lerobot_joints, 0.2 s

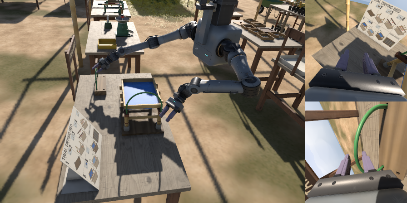R joints 58 31 -49 30 -17 -15 -28, 806 -497 178, 79 -17 -58, -57 13 -81, 36. L joints 66 72 -83 117 -37 -57 -53, 565 391 272, 76 27 -59, 34 -94 0, 42. Torso joints 499. Base. Camera 1061 1250 1079, -35 -74 -58, -92 39 6
{"right_j1.pos": 57.5, "right_j2.pos": 31.4, "right_j3.pos": -49.0, "right_j4.pos": 29.9, "right_j5.pos": -17.5, "right_j6.pos": -15.3, "right_j7.pos": -28.1, "right_grip.pos": 38, "left_j1.pos": 66.3, "left_j2.pos": 71.9, "left_j3.pos": -83.2, "left_j4.pos": 117.4, "left_j5.pos": -37.3, "left_j6.pos": -57.2, "left_j7.pos": -53.4, "left_grip.pos": 45, "t1.pos": 499.2, "forward.pos": 0.0, "left.pos": 0.0, "turn_left.pos": 0.0}

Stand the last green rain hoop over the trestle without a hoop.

{"right_j1.pos": 57.7, "right_j2.pos": 31.3, "right_j3.pos": -49.2, "right_j4.pos": 29.7, "right_j5.pos": -17.6, "right_j6.pos": -15.5, "right_j7.pos": -28.2, "right_grip.pos": 38, "left_j1.pos": 66.3, "left_j2.pos": 71.9, "left_j3.pos": -83.2, "left_j4.pos": 117.3, "left_j5.pos": -37.3, "left_j6.pos": -57.2, "left_j7.pos": -53.5, "left_grip.pos": 45, "t1.pos": 499.2, "forward.pos": 0.0, "left.pos": -0.1, "turn_left.pos": 0.0}
